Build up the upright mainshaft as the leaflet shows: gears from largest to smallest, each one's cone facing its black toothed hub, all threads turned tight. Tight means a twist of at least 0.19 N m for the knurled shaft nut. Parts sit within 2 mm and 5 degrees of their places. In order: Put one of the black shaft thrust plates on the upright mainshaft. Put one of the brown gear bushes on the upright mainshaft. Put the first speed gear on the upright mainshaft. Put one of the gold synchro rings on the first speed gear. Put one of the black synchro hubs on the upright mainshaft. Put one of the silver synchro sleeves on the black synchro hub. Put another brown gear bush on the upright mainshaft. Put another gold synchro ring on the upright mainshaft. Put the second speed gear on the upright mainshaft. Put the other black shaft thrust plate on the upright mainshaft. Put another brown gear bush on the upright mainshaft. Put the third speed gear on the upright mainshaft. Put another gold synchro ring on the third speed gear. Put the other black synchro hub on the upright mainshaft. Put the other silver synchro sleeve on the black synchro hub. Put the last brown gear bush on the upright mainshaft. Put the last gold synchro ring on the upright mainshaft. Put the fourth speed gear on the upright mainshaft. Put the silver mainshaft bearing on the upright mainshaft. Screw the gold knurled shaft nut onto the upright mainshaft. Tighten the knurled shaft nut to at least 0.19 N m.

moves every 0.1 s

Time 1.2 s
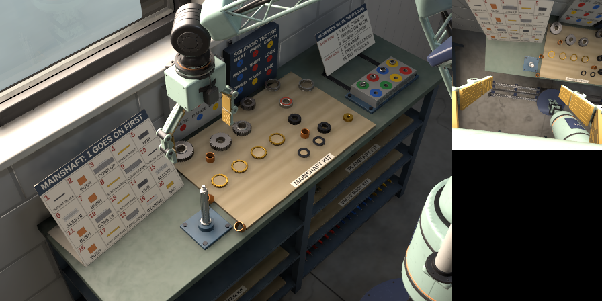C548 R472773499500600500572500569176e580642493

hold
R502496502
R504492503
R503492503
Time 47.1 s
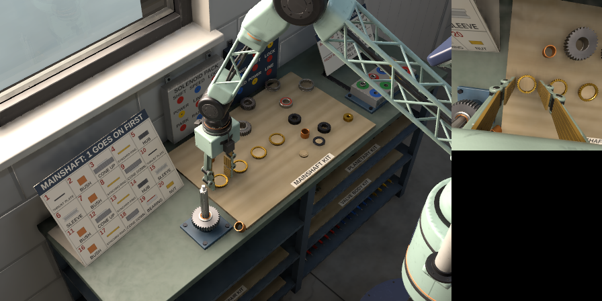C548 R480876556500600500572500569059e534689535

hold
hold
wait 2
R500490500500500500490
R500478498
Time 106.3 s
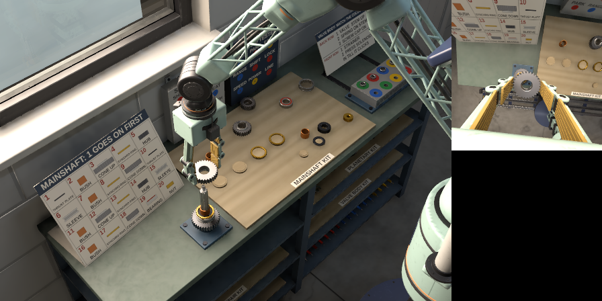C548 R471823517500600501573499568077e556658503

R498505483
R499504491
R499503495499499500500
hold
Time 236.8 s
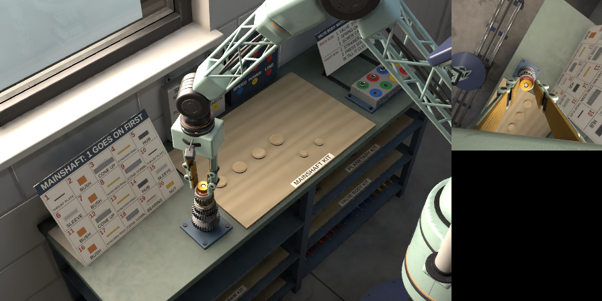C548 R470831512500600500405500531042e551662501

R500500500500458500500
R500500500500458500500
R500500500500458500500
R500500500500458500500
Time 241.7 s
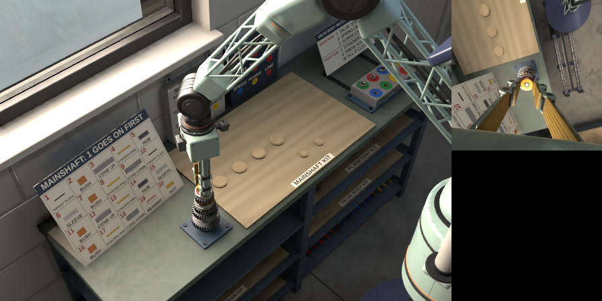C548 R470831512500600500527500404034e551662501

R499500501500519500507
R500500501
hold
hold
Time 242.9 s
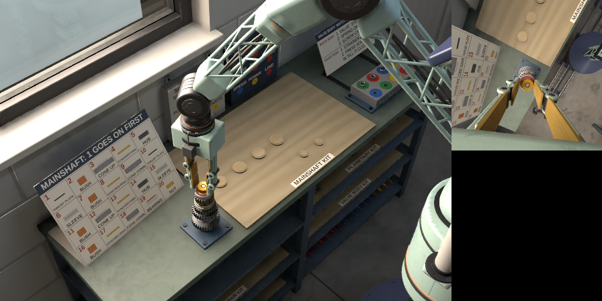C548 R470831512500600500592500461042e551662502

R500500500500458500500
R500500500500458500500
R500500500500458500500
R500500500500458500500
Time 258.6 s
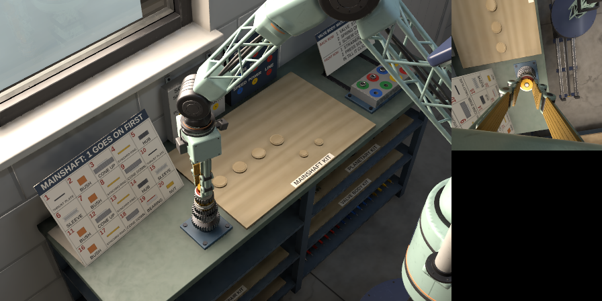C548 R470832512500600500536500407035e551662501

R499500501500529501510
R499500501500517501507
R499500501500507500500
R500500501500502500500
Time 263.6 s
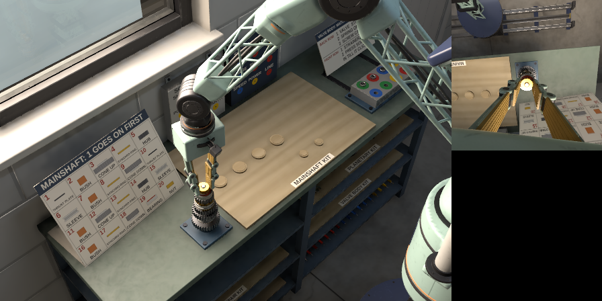C548 R470832512500600501414501448035e551662501

R499500499500517501500
R499500499500534501500
R499500499500543501500
R499500500499544501500
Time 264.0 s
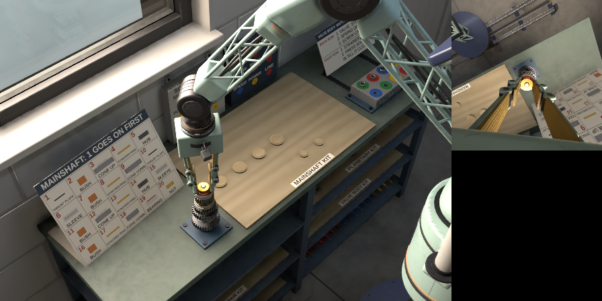C548 R470832512500600501400500491035e551662501

R499500499499545501500
R498500499500544501500
R498500499500544501500
R498500499500544501500
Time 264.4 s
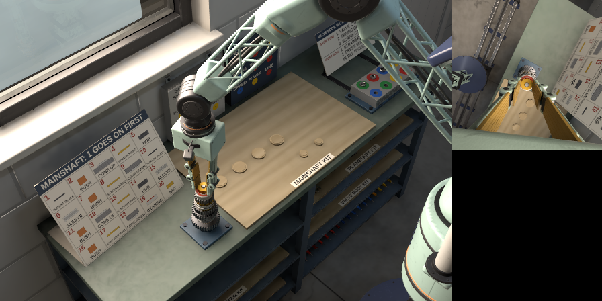C548 R471832512501600501414500551035e551662501

R498500500499544501500
R497500499500544501500
R497500500500544501500
R497500500500545501500
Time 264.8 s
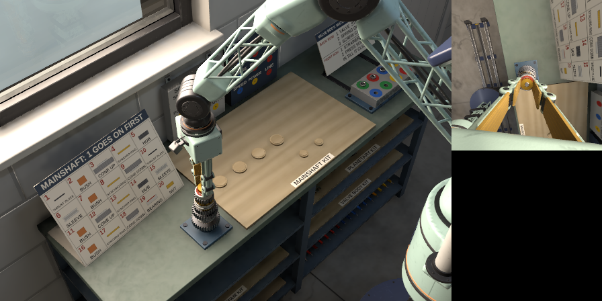C548 R471832512501600500460500592035e551662501

R497500500500545501500
R497500500500544501500
R497500500500544501500
R497500501501544501500
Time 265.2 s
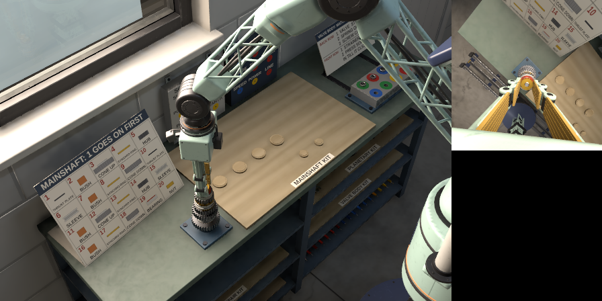C548 R471832512502600500521500598035e550662502

R497500501501544501500
R497500501501544501500
R497500501501544501500
R497500501501544501500
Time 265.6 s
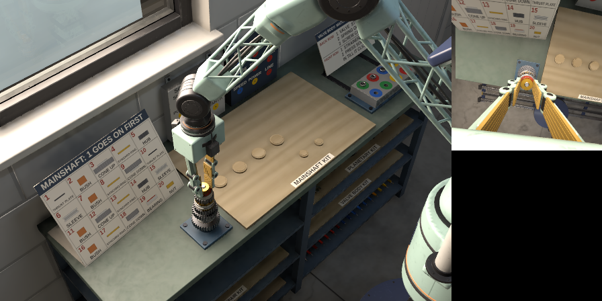C548 R471832511501600499574500567035e551662502

R497500502501544501500
R497500502501545501500
R498500502501542501500
R498500502501537500500
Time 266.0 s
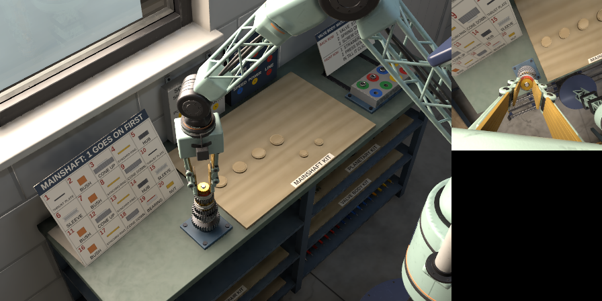C548 R470832511500600499599500513035e551662502

R498500502501532500500
R498500502500531500500
R498500502500531501500
R499500502501531500500
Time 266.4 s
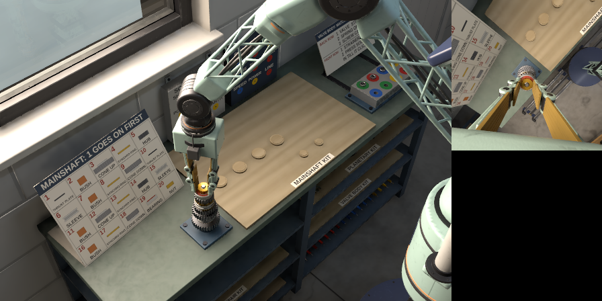C548 R470832511500600499595500470035e551662502

R499500502501532500500
R499500502501532500500
R499500502500531501500
R499500502500532501500
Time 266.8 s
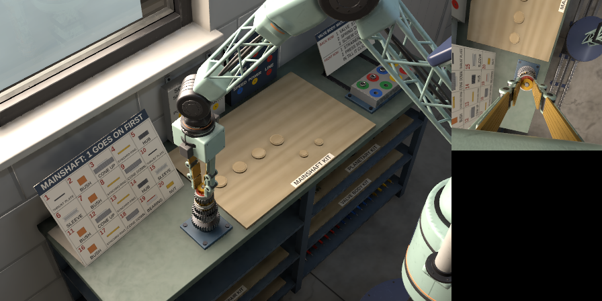C548 R470832511500600499574500433035e551662502

R499500502500526500500
R499500502501514500500
R499500501501505500500
hold
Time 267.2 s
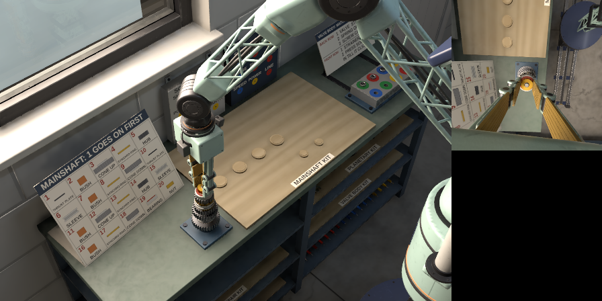C548 R470832512500600500562499421035e551662502

hold
R500500500500500500500
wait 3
R500500500500500500515
hold
hold
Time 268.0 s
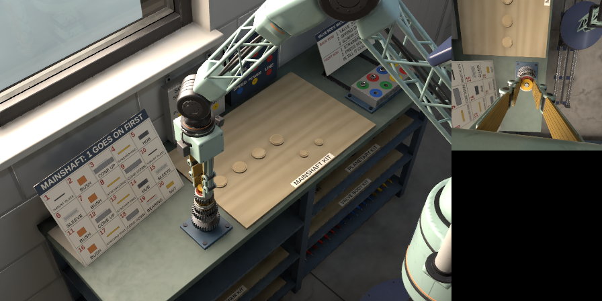C548 R470832512500600500562500421035e551662501

hold
hold
hold
R500496501500501500540
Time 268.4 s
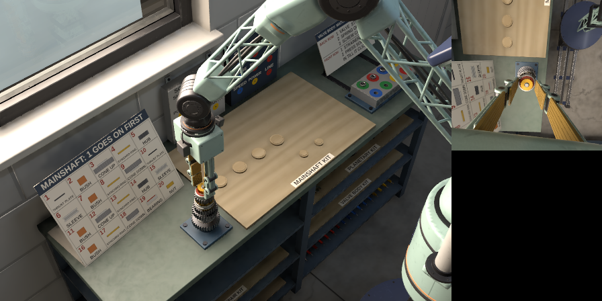C548 R470832512500600500562500421050e551662501

R499486501500502501540
R499473501500501501540
R500462500500500500540
R500461500500500499540
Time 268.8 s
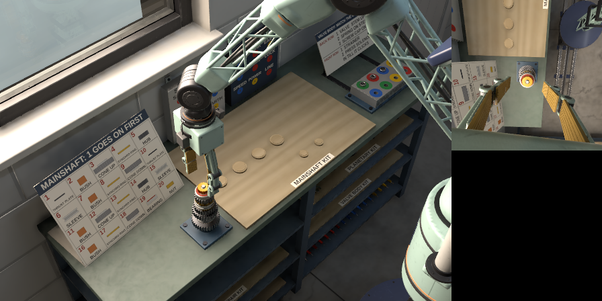C548 R470823512499600500561500421102e556658501

R500469500500500499540
R500480500500500500540
R500490500500500500540
R501494500500500499531
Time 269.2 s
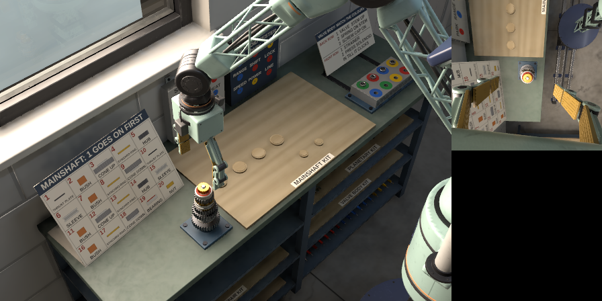C548 R470813512499600500561500421159e562654500

R500498500
hold
hold
hold
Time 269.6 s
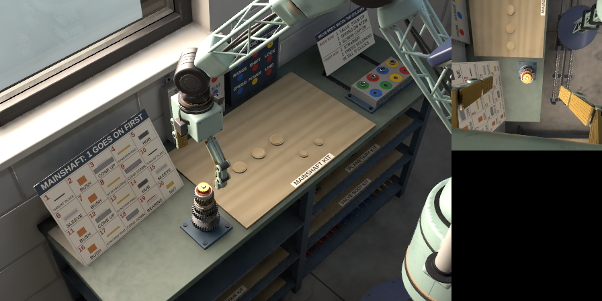C548 R470812512500600500561500421176e561654500

hold
hold
hold
hold
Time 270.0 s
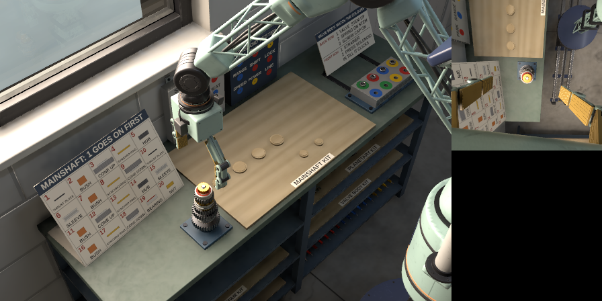C548 R470812512500600500561500421176e561654500

hold
hold
hold
hold
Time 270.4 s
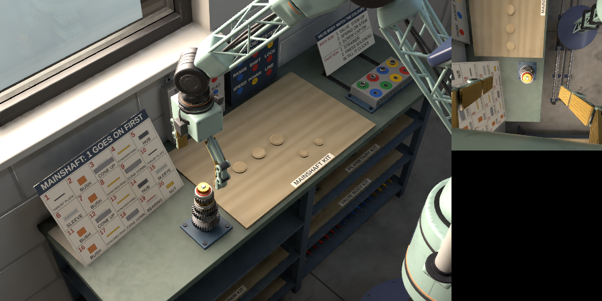C548 R470812512500600500561500421176e561654500

done
